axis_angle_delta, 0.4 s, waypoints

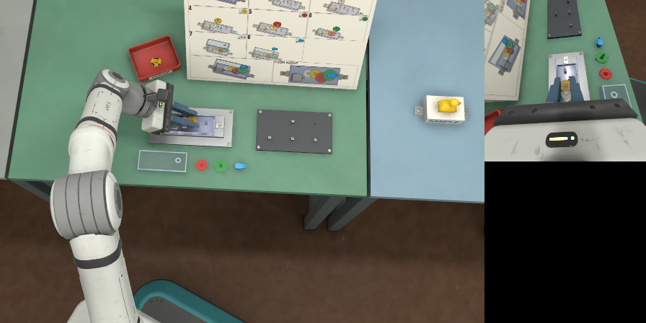R 610 207 47, 31 -64 -71, -90 -43 -1, 17. Camera 281 -100 1291, 23 12 -97, 48 -88 1

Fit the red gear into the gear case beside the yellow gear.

position: -0.6 -0.6 1.7; rotation: 0.95 -0.11 -0.30 0.1; gripper: 3.6
